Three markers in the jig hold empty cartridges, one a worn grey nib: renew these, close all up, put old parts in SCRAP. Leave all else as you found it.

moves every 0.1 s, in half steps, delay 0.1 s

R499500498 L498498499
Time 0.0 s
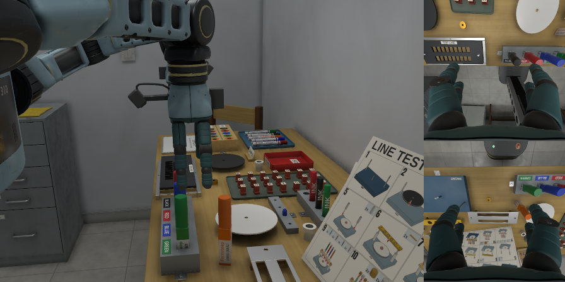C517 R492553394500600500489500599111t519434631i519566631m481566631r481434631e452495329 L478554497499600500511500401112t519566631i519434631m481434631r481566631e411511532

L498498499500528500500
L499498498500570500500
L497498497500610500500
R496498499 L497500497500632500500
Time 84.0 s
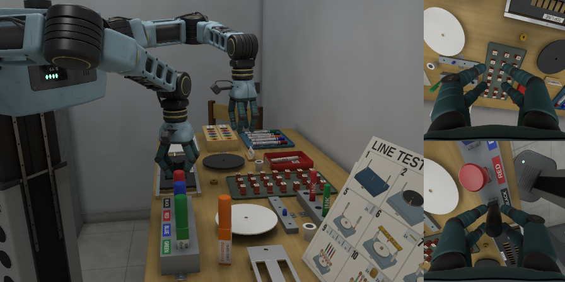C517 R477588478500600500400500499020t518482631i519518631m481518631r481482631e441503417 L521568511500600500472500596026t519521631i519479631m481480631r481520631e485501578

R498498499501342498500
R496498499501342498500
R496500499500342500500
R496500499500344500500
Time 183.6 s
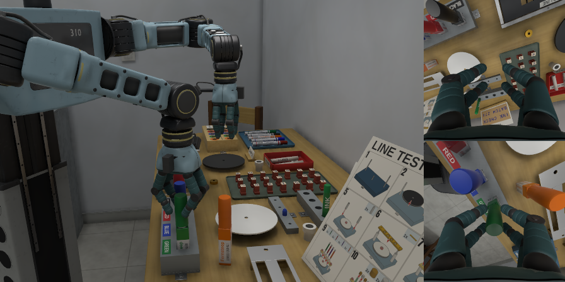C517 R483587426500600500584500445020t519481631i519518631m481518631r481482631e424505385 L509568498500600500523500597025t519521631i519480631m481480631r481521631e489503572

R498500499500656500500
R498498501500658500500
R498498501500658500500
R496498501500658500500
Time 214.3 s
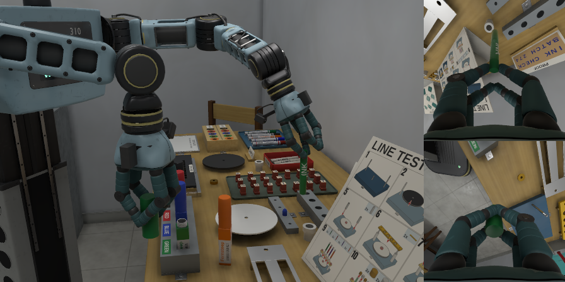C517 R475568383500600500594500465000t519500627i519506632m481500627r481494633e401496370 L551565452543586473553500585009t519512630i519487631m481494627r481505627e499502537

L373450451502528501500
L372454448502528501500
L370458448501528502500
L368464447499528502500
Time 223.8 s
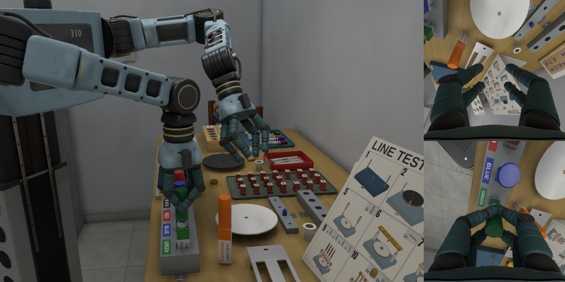C517 R483586427499600500592501538000t519500627i519506632m481500627r481494633e424506385 L521568454530586460581500559036t519526631i519474631m481474631r481526631e497499550

R496508501
Re505496504
hold
hold
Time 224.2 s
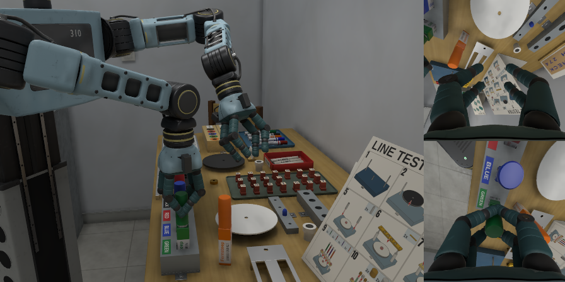C517 R483587427499600500592501538000t519500626i519506632m481500627r481494633e425506385 L521568454530586460581500559036t519526631i519474631m481474631r481526631e497499550

hold
hold
R496502499501508498500
R496502499501546498500
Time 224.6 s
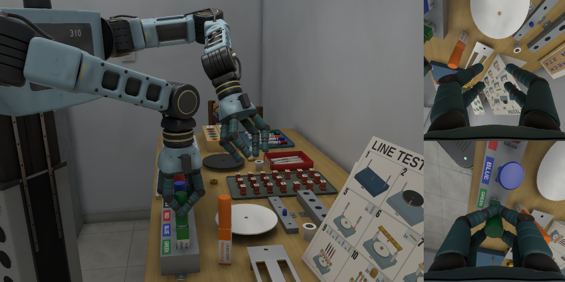C517 R483587427499600500593500538000t519500626i519506632m481500627r481494633e425505386 L521568454530586460581500559036t519526631i519474631m481474631r481526631e498499550

R496502499501592498500
R496502499500628500500
R498502499500648500500
R498502499500656500500
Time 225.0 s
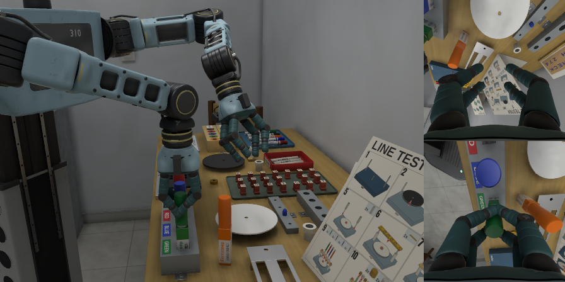C517 R483588427500600500599500485000t519500626i519506632m481500627r481494633e424505385 L521568454530586460581500559036t519526631i519474631m481474631r481526631e498499550

R498502499500658500500e504498501
R498500501500658500500
R498500501500660500500
R498500501500660500500
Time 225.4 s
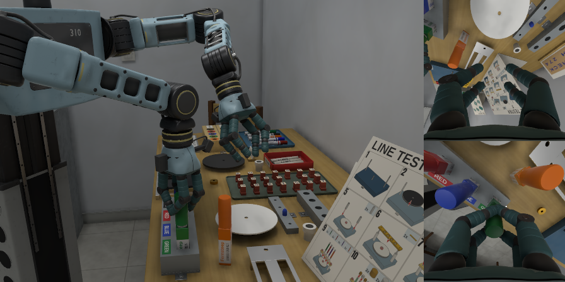C517 R483588427500600500555500417000t519500626i519506632m481500627r481494633e424505385 L521568454530586460581500559036t519526631i519474631m481474631r481526631e498498550

R498502499501660498500e501496502
R498500499501658498500
R498500499500658500500
R498500501500658500500
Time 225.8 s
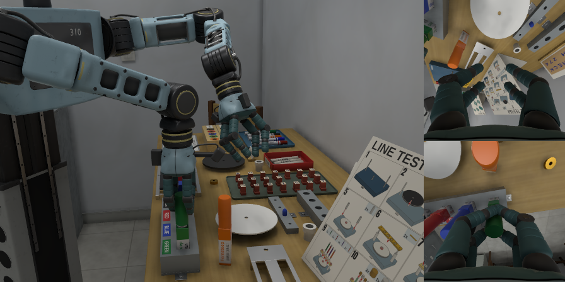C517 R483588427500600500474500403000t519500626i519506632m481500627r481494633e424504385 L521568454530586460581500559036t519526631i519474631m481474631r481526631e498498550

R498500501500658500500
R498500501500658500500e505496506
R498500499500658500500
R498500499500658500500
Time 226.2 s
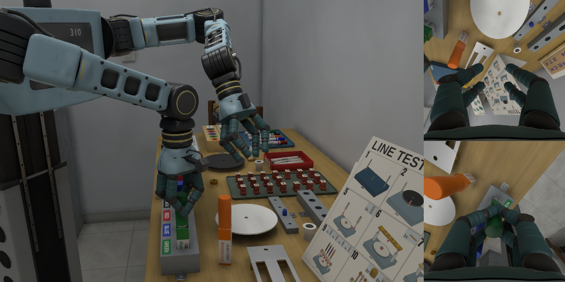C517 R483588427500600500411500454000t519500626i519506632m481500627r481494633e425504386 L521568454530586460581500559036t519526631i519474631m481474631r481526631e498499550

R498500499502658501500
R498500499500658500500
R498500499500658500500e505492506
R498500499500658500500
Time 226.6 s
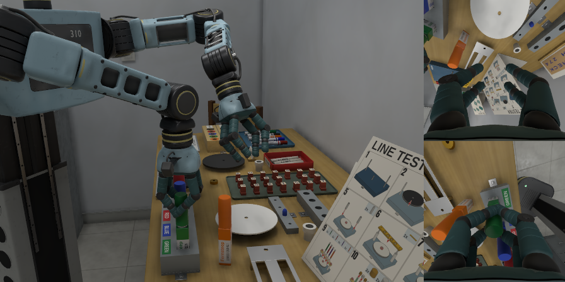C517 R483588427500600500406500535000t519500626i519506632m481500627r481494633e425503386 L521568454530586460581500559036t519526631i519474631m481474631r481526631e497499550

R498500501500658500500
R498500501500658500500
R498500501500658500500
R498500499500658500500
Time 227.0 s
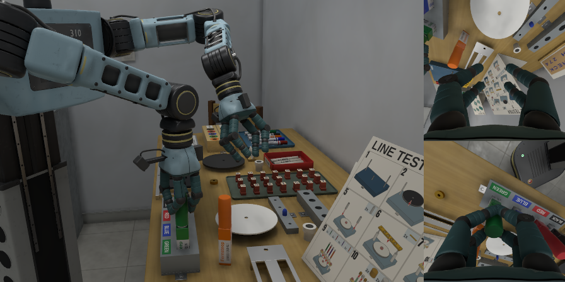C517 R483588427500600500463500593000t519500626i519506632m481500627r481494633e425502387 L521568454530586460581500559036t519526631i519474631m481474631r481526631e497499550

R498500499502650501500t500530475i500451440m500459452r500550439e505492506
R498500499502610499500t500521485i500458459m500467469r500543457
R498498499501566498500t500501499i500483488m500492494r500517487
Rt499484504i500509498m500515503r500492497
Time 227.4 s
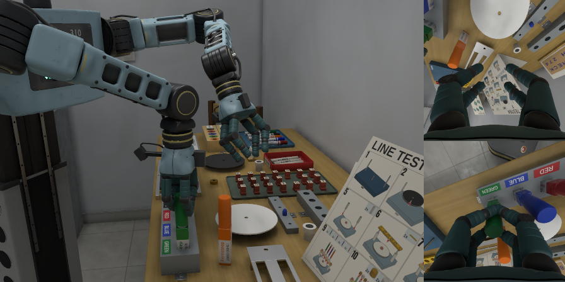C517 R483588427500600500528500596000t520499627i519507632m481500627r481493633e426500387 L521568454530586460581500559036t519526631i519474631m481474631r481526631e498499550

Rt499483504i500511499m500518504r500489498
hold
Rt500492502i500508501m500513503r500493501
Rt500498501i500506501m500509502
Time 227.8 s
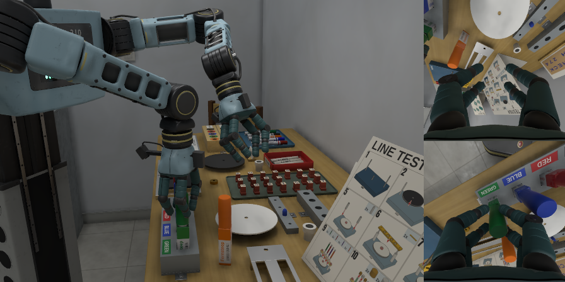C517 R483588427500600500532500595018t519483631i519517631m481516631r481483631e426500387 L521568454530586460581500559036t519526631i519474631m481474631r481526631e498499550

R498500501500492500500i500502500m500503500
R498500501500454500500m500499500
R498500501500408500500i500499500
R498500499500372500500
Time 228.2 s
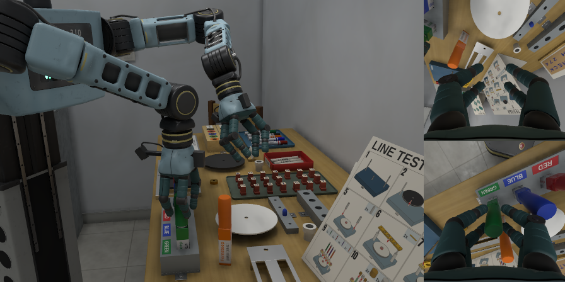C517 R483588427500600500515500599020t519482631i519519631m481519631r481482631e426500387 L521568454530586460581500559036t519526631i519474631m481474631r481526631e497499550

R496500499500352500500
R496498499500346500500
R498498499498344499500
R498498501498342499500
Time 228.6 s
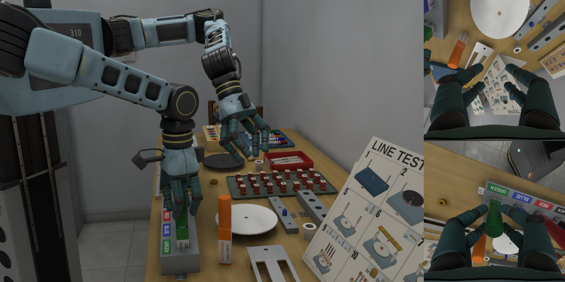C517 R483588427500600500440500580020t519482631i519518631m481518631r481482631e425502386 L521568454530586460581500559036t519526631i519474631m481474631r481526631e497499550

R498500499498342499500
R498500499500342500500
R498498499500342500500e500506500
R498498501501342498500
